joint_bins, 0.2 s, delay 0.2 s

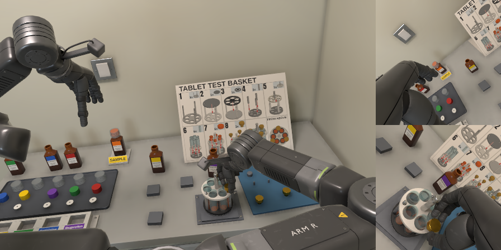R joints 103 77 -108 114 72 -49 28, 463 -333 108, 0 0 -100, 96 27 0, 24, tips 15 27 125, 24 66 125, 6 66 125, -10 40 65, -22 40 57. L joints 113 12 -64 92 74 -112 74, 438 -12 407, 0 0 -100, -100 0 0, 96, tips 15 12 123, 21 -106 124, 4 -106 125, -13 -107 122, -28 -104 102. Torso joints 304. Base. Camera -198 -300 721, 85 8 -51, 2 -99 -11

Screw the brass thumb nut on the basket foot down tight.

128 128 128 129 124 126 135 37 128 136 126 127 126 127 128 125 127 128 128 128 129 127 128 128 128 128 128 128 128 128 255 128 128 128 128 128 128 128 128 128 128 128 128 128 128 128 128 128 128 128
